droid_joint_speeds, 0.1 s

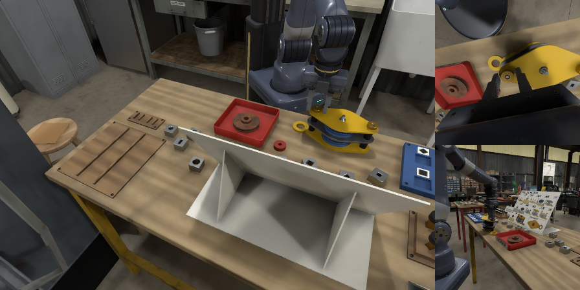R joints 22 16 96 0 68 22, 406 -140 99, 1 0 -100, 69 72 0, 36. Torso joints 380. Camera 916 -630 607, -67 22 -70, 36 93 -6

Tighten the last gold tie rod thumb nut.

[0.01, 0.01, -0.01, 0.02, 0.00, -2.20, 0.67, 0.000]
